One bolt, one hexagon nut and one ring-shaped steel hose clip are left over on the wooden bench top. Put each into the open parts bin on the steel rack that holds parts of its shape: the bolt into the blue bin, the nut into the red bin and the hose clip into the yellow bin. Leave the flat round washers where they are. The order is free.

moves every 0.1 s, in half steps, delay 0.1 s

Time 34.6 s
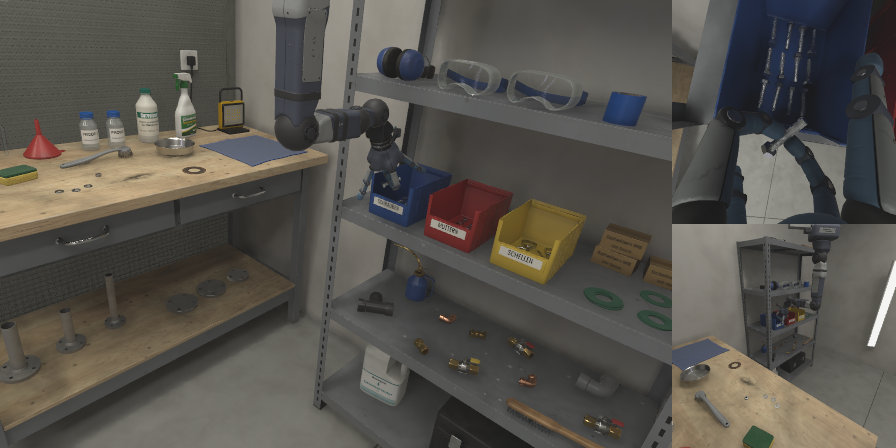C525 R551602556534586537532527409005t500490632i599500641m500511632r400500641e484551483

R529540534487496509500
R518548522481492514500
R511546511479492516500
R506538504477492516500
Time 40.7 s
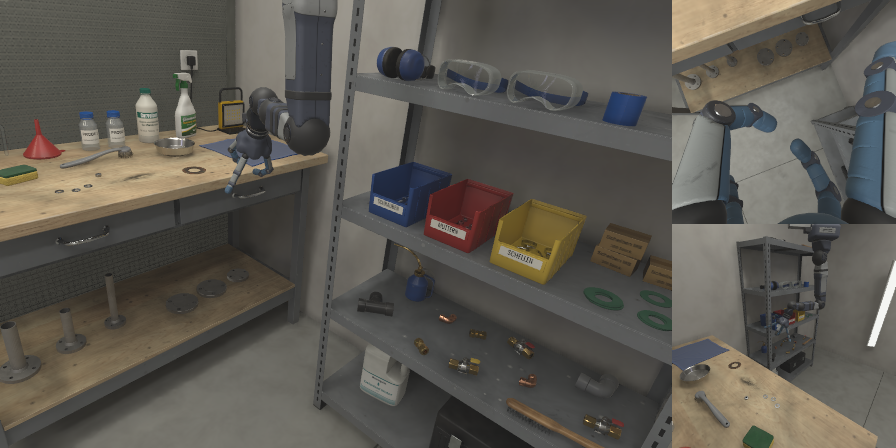C525 R443602559478587544591535478028t500478633i610500633m500522633r388500632e488550472

B519537512
B522544514
B524550516
B527555517
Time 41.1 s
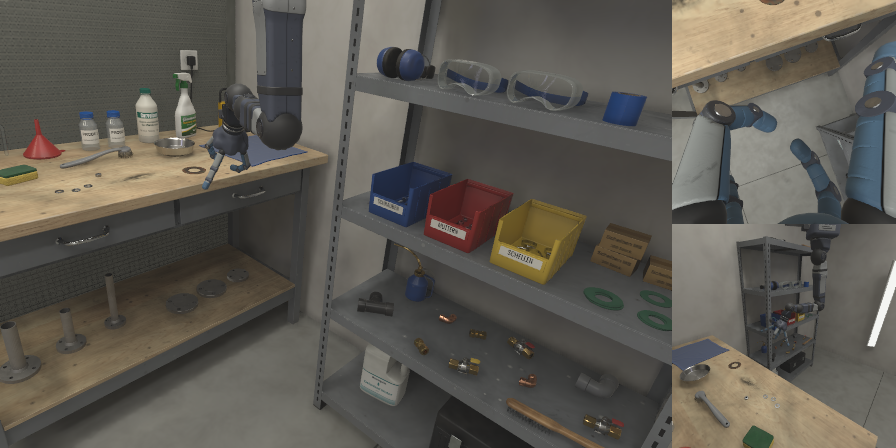C525 R424602564476587544592535481028t500478633i610500633m500522633r388500632e472550478

B529558518
B529560519
B529561519
B529561519
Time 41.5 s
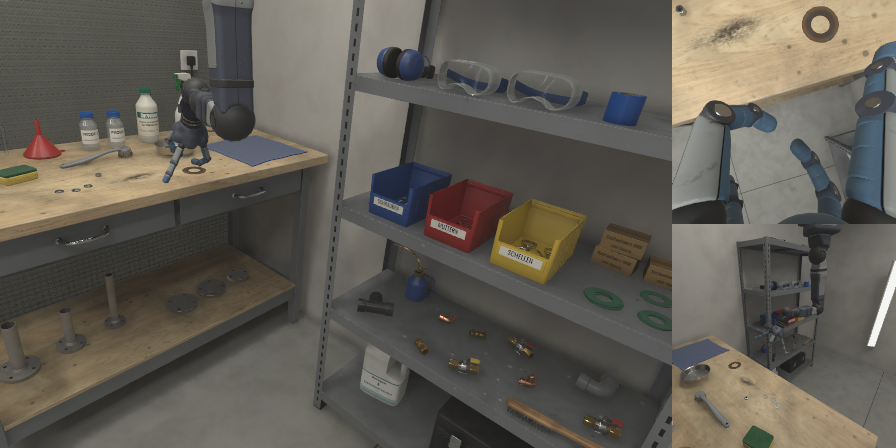C525 R393602569474587542593535486028t500478633i610500633m500522633r388500632e445550486

B529559519
B528556518
B525551516
B522546515
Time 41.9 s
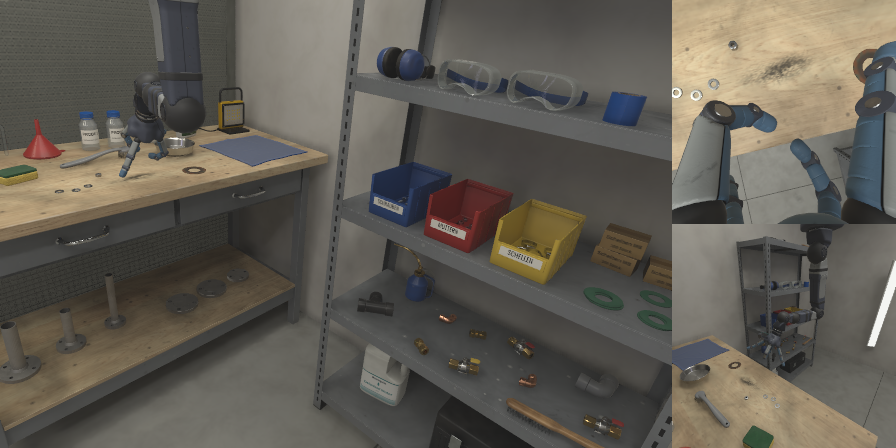C525 R361602573471587541593535491028t500478633i610500633m500522633r388500632e418550493

B519540513
B516532510
B513524507
B508515505
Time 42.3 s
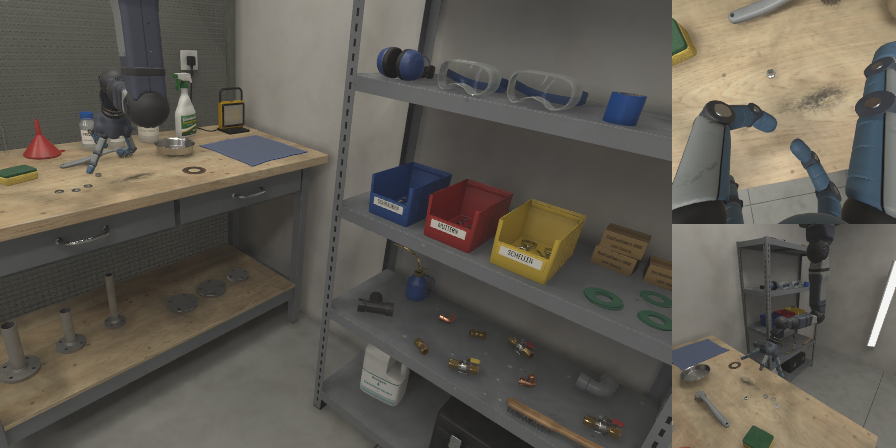C525 R338602575470587540594535495028t500478633i610500633m500522633r388500632e399550497

B503507503
hold
hold
hold
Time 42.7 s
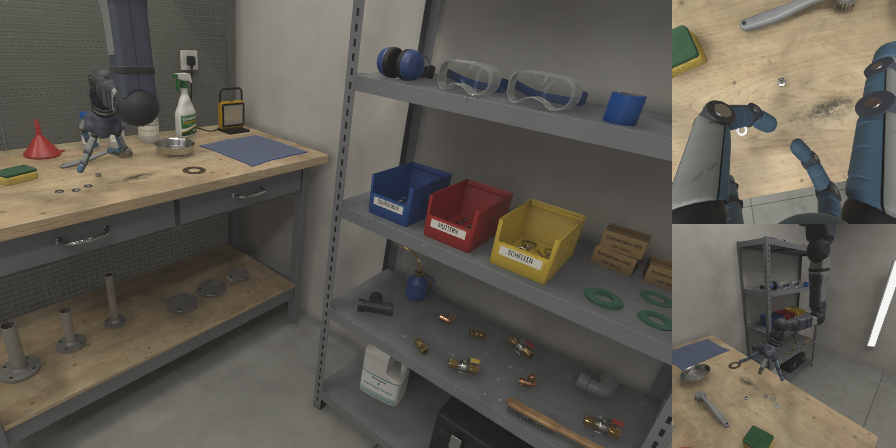C525 R333602575469587539594535496028t500478633i610500633m500522633r388500632e394550498

hold
R473518530490506497500
R447538558479512492500
R436550569473516488500
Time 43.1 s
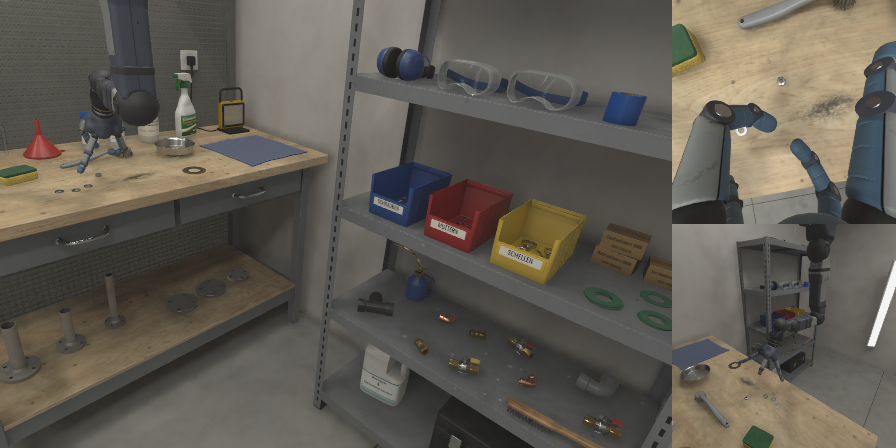C525 R332604577471588537594534493028t500478633i610500633m500522633r388500632e391551501

R449564554469516483500
R460568543468512479500
R473570532468510477500
R485562517472506480500
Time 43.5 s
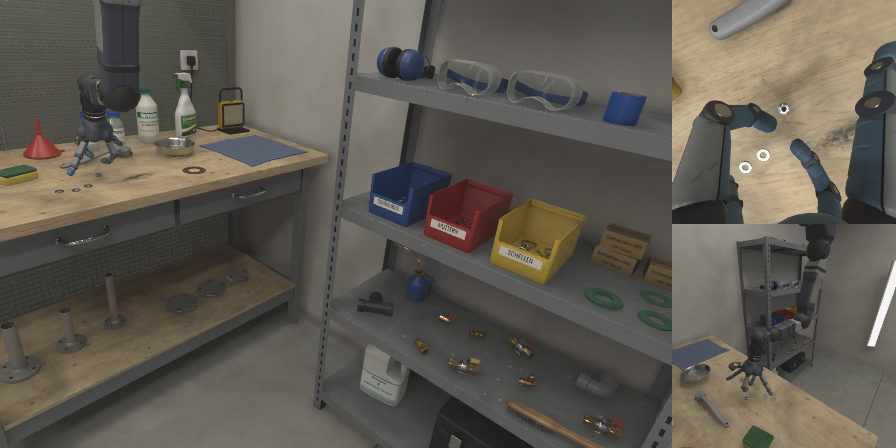C525 R320618589485597519595519477028t500478633i610500633m500522633r388500632e372548526

R493552507477502482500
R500540502485500487500
R500526500491500493500
R502516496
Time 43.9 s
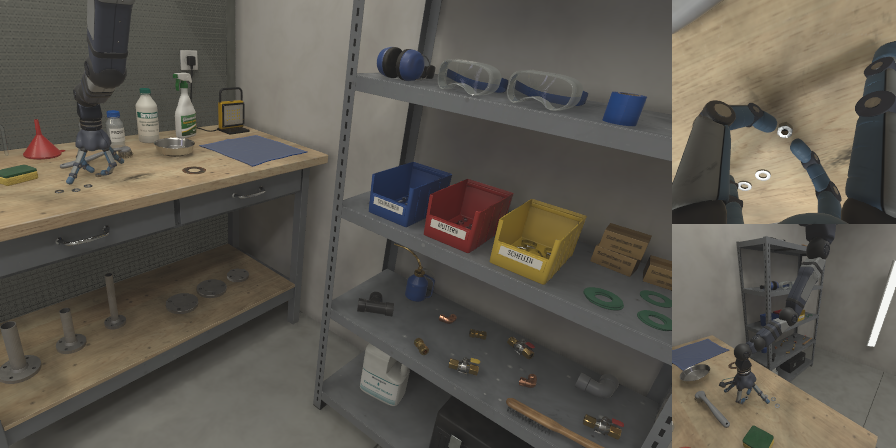C525 R318629592499600502596502472028t500478633i610500633m500522633r388500632e358538543

R502506500498500498500
R502502498i502500498
Rt500499500i503500497
Ri504500497
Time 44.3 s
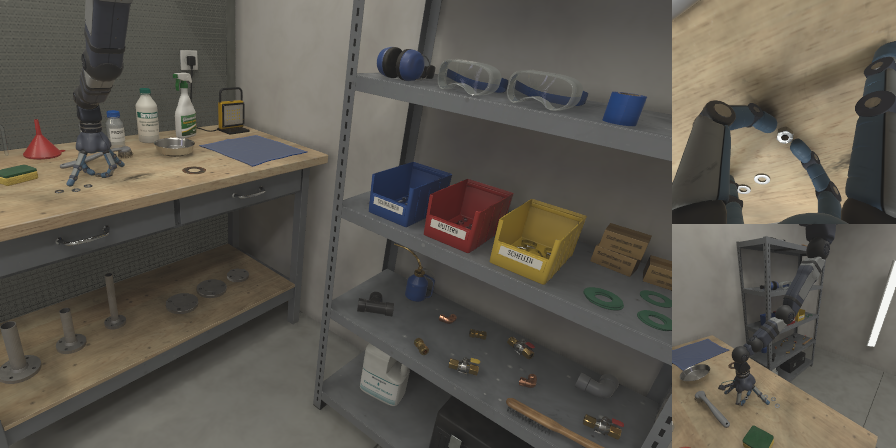C525 R318631592500600500596500472027t500479633i610500633m500522632r388500632e355536546

Rt500502500i506500495m500498500r497500497
Rt500505500m500495500
Ri503500497
Rt500504500m500495500
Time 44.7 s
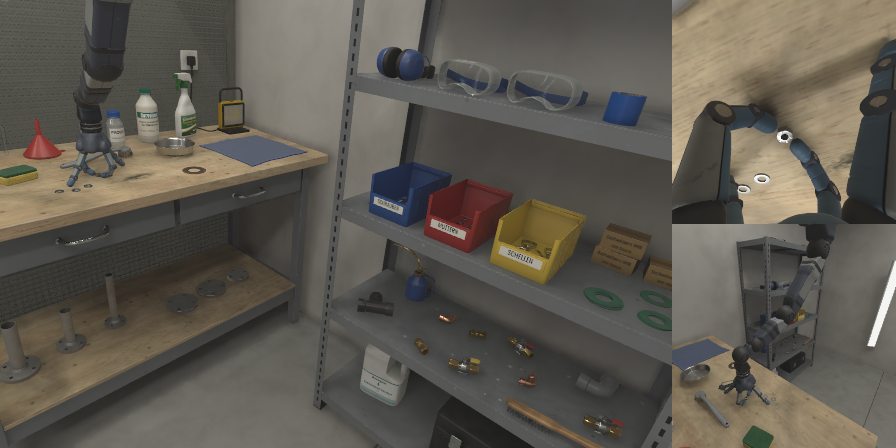C525 R318631591500600500596500472024t500480632i614500630m500520632r388500632e355536545

Rt500504500m500495500
hold
Rt500499500m500499500r497500497
R500502500t500501498i497500503m500496497r499500499
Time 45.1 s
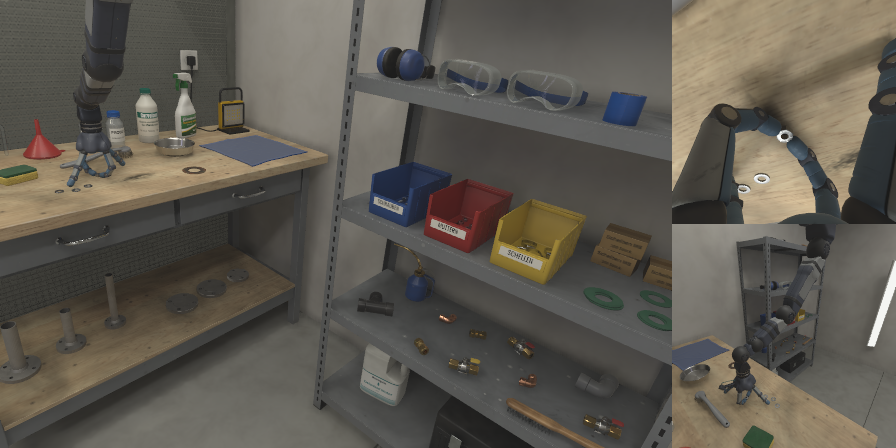C525 R319631591500600500596500472015t500485632i614500629m500516633r388500632e355536545

R500500500i494500505r503500502
R500490500504500504500t500503499m500496498r505500504
R504478500507500507500i494500505r505500504
R518466497515502511500i494500505r503500502
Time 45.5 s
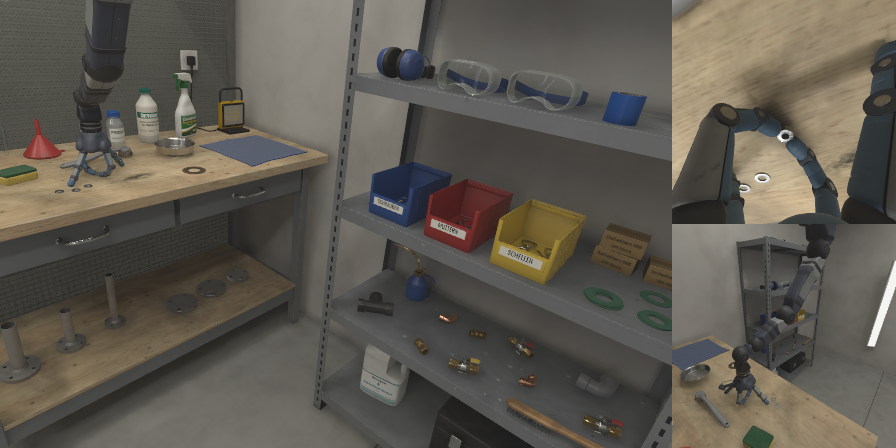C525 R318630591499600501596501472014t500485631i609500633m500514631r393500636e357537544

R532452499523502516500i493500505m500496498
R564444497527502516500i496500503
R586438503529504516500r498500499
R604446504527508512500i498500501
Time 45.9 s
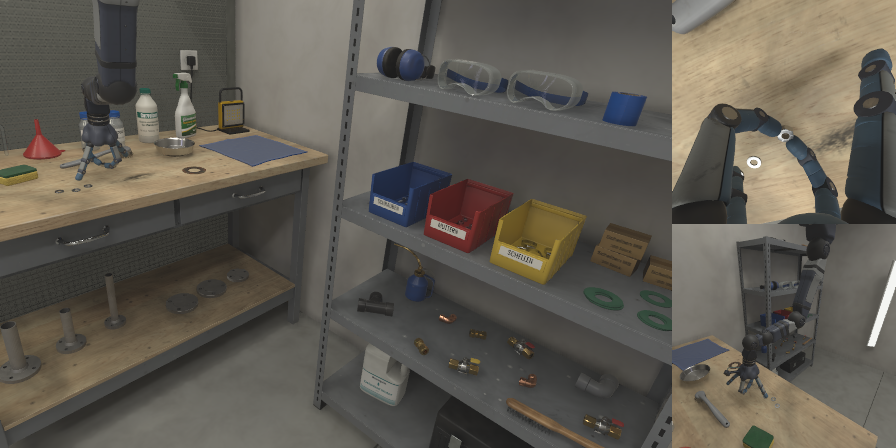C525 R326620591489598516595515473013t500485632i603500639m500514632r399500640e371547528

R610458507525514508500t500503498i499500501m499496498
R614466509522518504500
R616472507518522501500i498500501
R616478505514524499500i500500499
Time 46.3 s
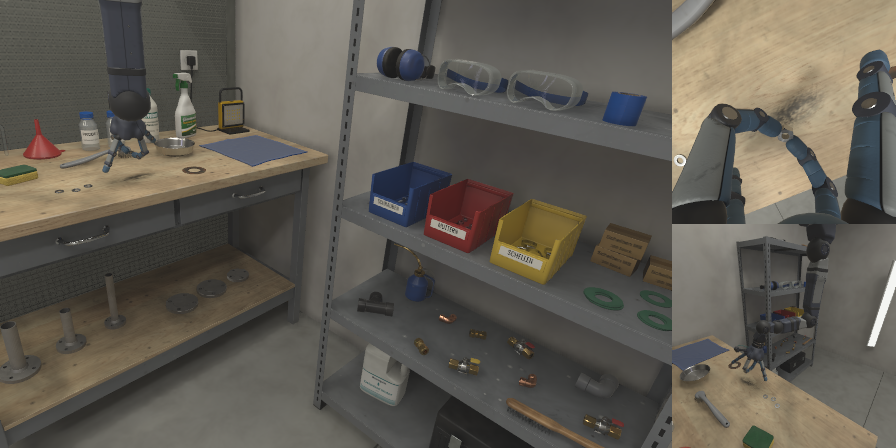C525 R349610593485593535591527468013t500485632i602500639m500514632r397500639e385551510

R616482503512526497500
R616484501510528497500i498500501
R619488498508530495500i494500504
R619490492506532495500
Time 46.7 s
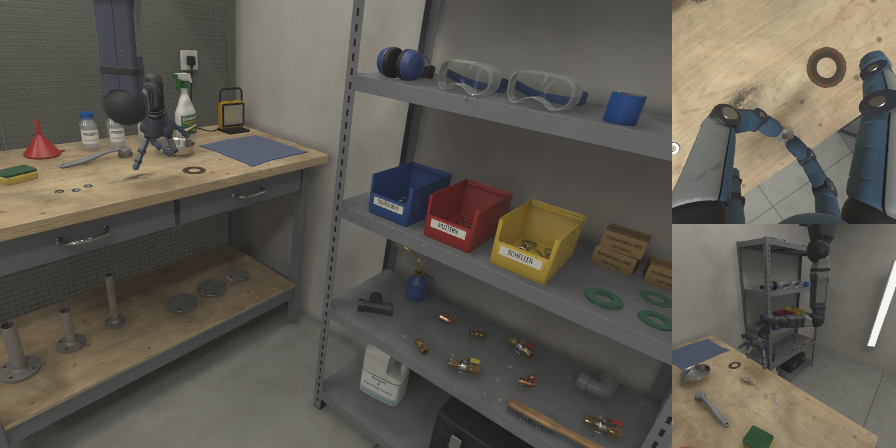C525 R374605594493589545583530454013t500485632i601500639m500514632r397500638e387551499

R618492485504534494500
R618494481502534494500t500502499i499500500
R616496475502534494500
R615496469502534494500
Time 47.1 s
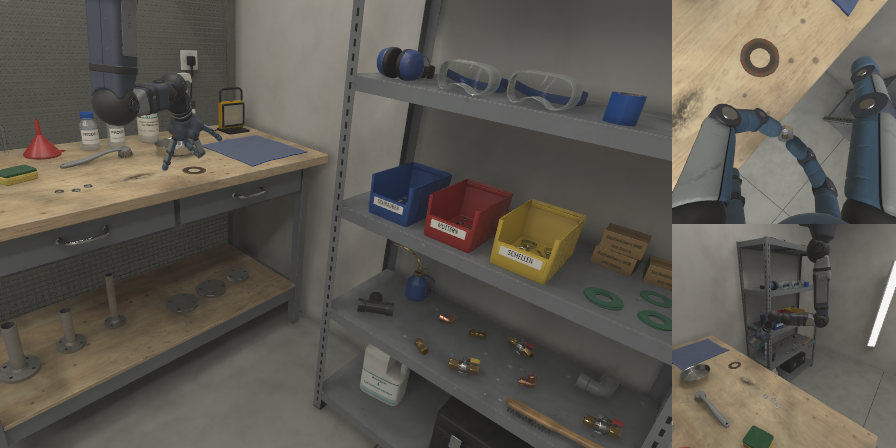C525 R400603591507587548571529436013t500485632i595500643m500514632r397500638e383550495

R611498465500534496500i499500500
R599500466498532496500
R581500468498526496500
R546500480498514498500
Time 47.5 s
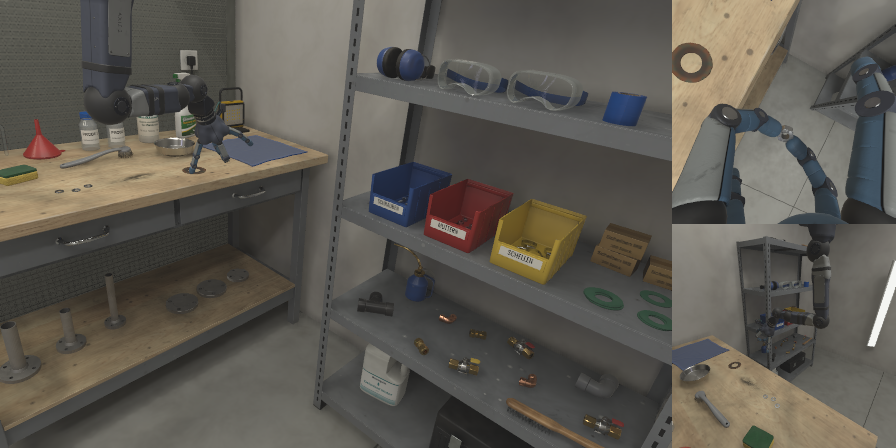C525 R423603584521587545554528420013t500485632i594500643m500514632r397500638e379550496

R517500493500506498500
hold
hold
R502500500
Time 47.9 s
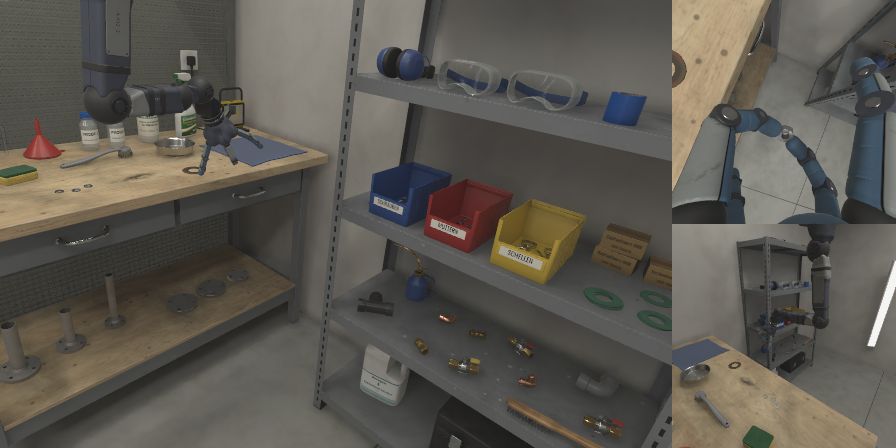C525 R429603581525587543549527417013t500485632i594500643m500514632r397500638e379550496

hold
B499498500
B496494499
B492489497
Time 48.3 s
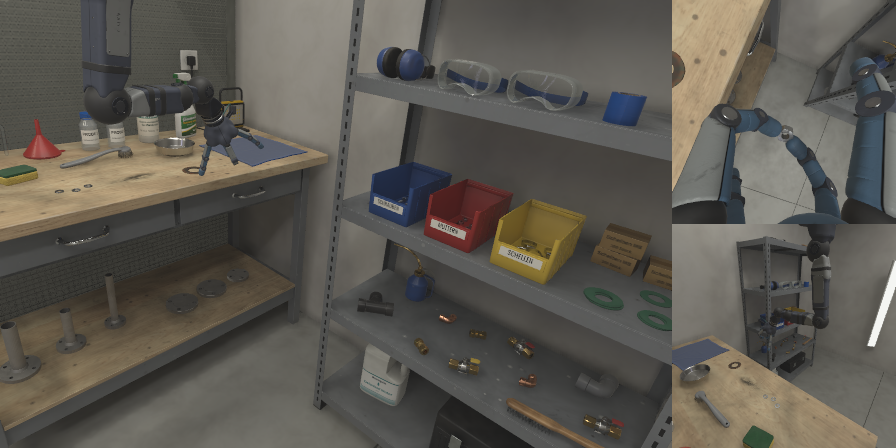C525 R430603581525586543548527417013t500485632i594500643m500514632r397500638e379550496

B487483495
B482477494
B478471493
B475466492
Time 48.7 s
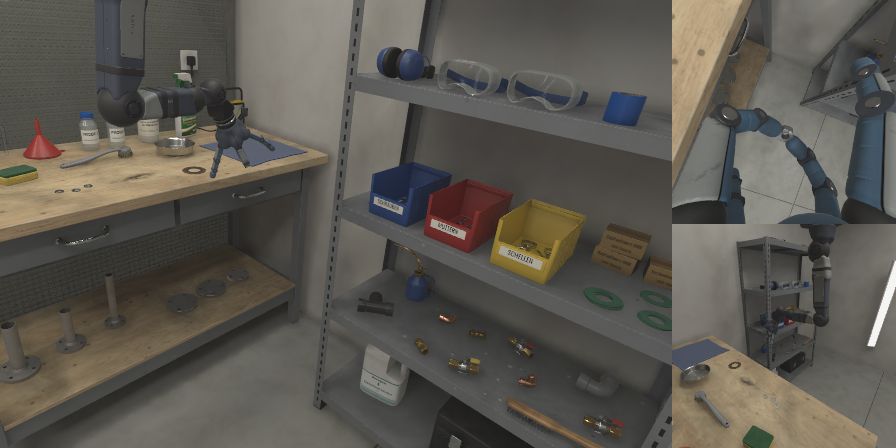C525 R441603577526586543547527416013t500485632i594500643m500514632r397500638e387550494

B471462490
B468458489
B465454488
B463451487
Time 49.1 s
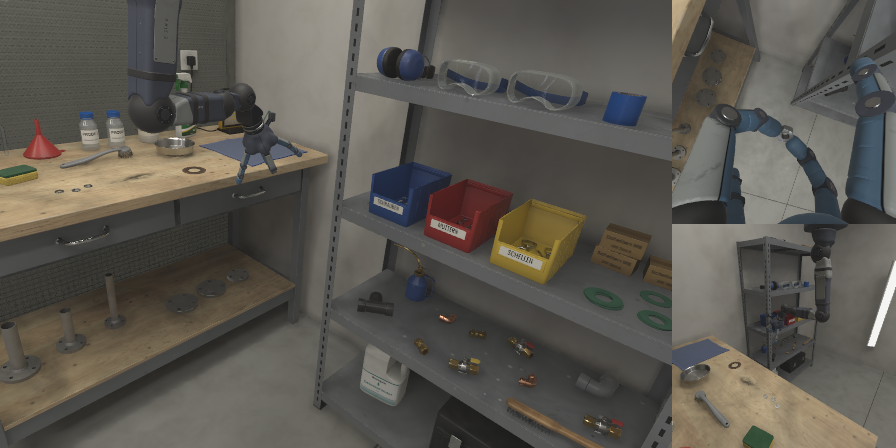C525 R463603568527586542545527415013t500485632i594500643m500514632r397500638e406550487

B461448487
B459446487
B457444486
B457444485
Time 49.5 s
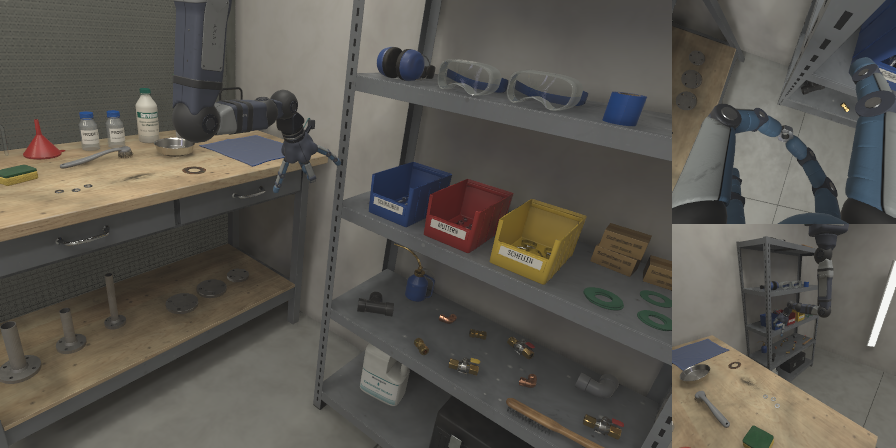C525 R493603555529586541541527413013t500485632i594500643m500514632r397500638e432550477

B457444485
B457444486
B458444486
B459446486
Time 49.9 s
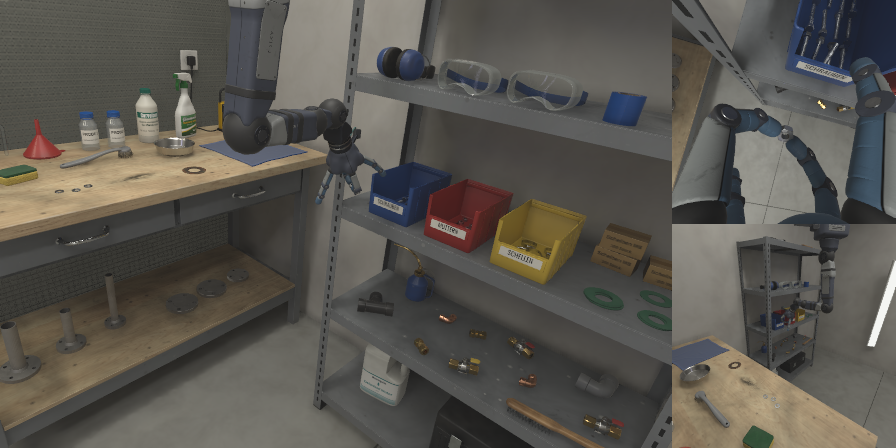C525 R525603540531586540537527411013t500485632i594500643m500514632r397500638e460550464

B461449487
B463452488
B466455488
B468458489
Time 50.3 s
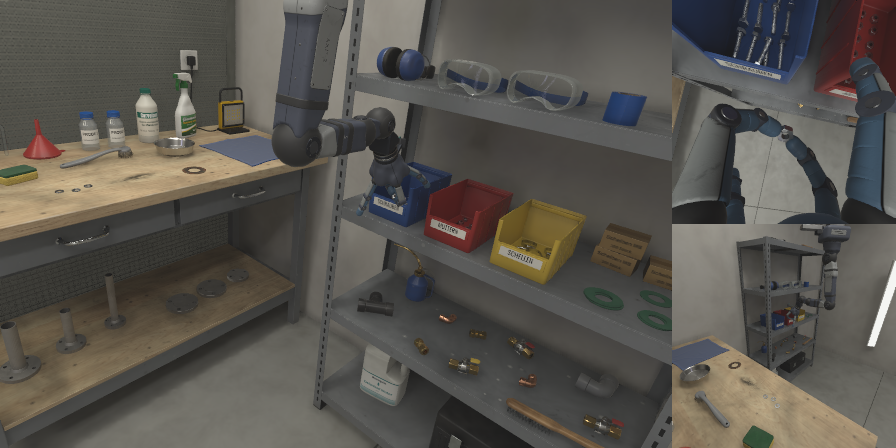C525 R552603525532586538534527410013t500485632i594500643m500514632r397500638e485550452

B472462491
B476467492
B479473493
B483478494
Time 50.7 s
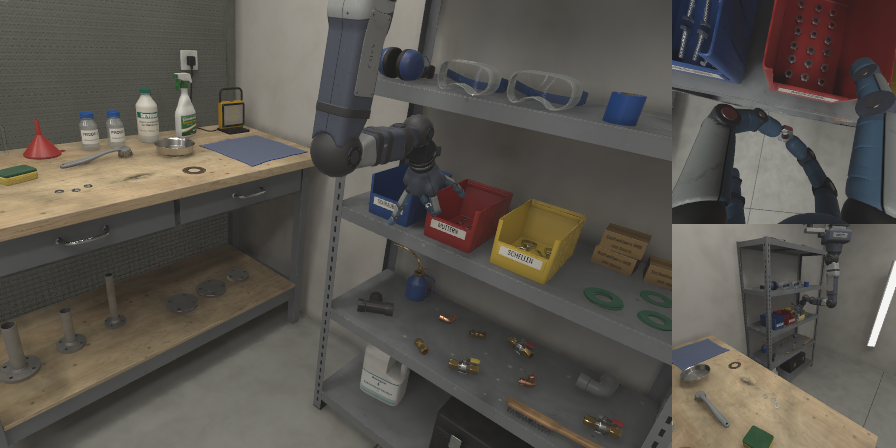C525 R571603514533586538531527409013t500485632i594500643m500514632r397500638e504550442

B488484496
B492489497
hold
hold
